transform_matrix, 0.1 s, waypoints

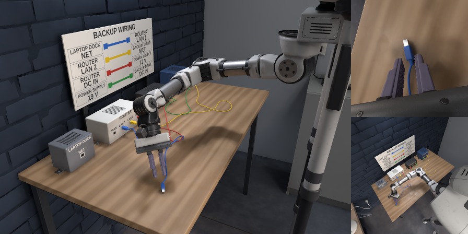R 561 368 49, -41 35 -84, 84 50 -20, 18. Base. Camera 175 995 597, 42 -80 -43, -89 -46 -1
matrix: -0.352 0.841 -0.410 0.561 0.788 0.503 0.355 0.368 0.504 -0.198 -0.840 0.049; gripper: 0.018
base: 0.000 0.000 0.000

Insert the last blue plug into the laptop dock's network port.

matrix: -0.348 0.788 -0.508 0.557 0.845 0.498 0.194 0.383 0.406 -0.362 -0.840 0.040
